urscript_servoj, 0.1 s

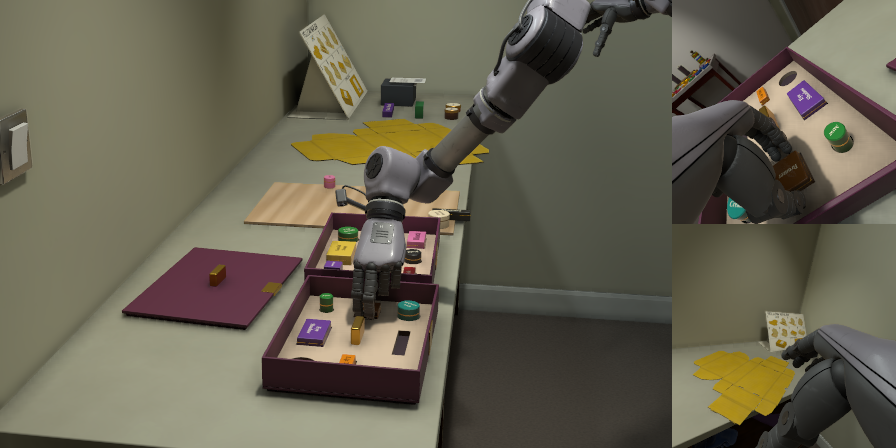R joints -18 10 137 20 -55 21, 431 -227 334, 38 42 -82, 92 -14 36, 96, tips 15 -12 123, 26 105 124, 5 106 125, -16 106 122, -40 102 103. L joints -34 43 68 17 -63 137, 40 699 36, 0 2 -100, 69 -73 -1, 44, tips 15 -17 124, 23 -76 126, 5 -76 125, -12 -41 58, -27 -39 52. Torso joints 648. Base. Camera -1093 1560 676, 77 -54 -33, -58 -82 0
servoj([-0.3151, 0.1803, 2.3897, 0.3476, -0.9599, 0.3637]) # right
rq_move(0) # right
set_thumb([0.015, -0.012, 0.123]) # right
set_index([0.026, 0.105, 0.124]) # right
set_middle([0.005, 0.106, 0.125]) # right
set_ring([-0.016, 0.106, 0.122]) # right
set_little([-0.040, 0.102, 0.103]) # right
servoj([-0.6005, 0.7445, 1.1925, 0.3004, -1.0999, 2.3951]) # left
rq_move(137) # left
set_thumb([0.015, -0.017, 0.124]) # left
set_index([0.023, -0.076, 0.126]) # left
set_middle([0.005, -0.076, 0.125]) # left
set_ring([-0.012, -0.041, 0.058]) # left
set_little([-0.027, -0.039, 0.052]) # left
set_torso([0.648])
set_base([0.000, 0.000, 0.0000])

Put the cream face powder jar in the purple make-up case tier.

servoj([-0.6068, 0.7490, 1.2006, 0.3042, -1.1024, 2.3988]) # left
rq_move(129) # left
set_thumb([0.015, -0.016, 0.124]) # left
set_index([0.024, -0.079, 0.126]) # left
set_middle([0.005, -0.078, 0.125]) # left
set_ring([-0.012, -0.040, 0.064]) # left
set_little([-0.027, -0.038, 0.057]) # left
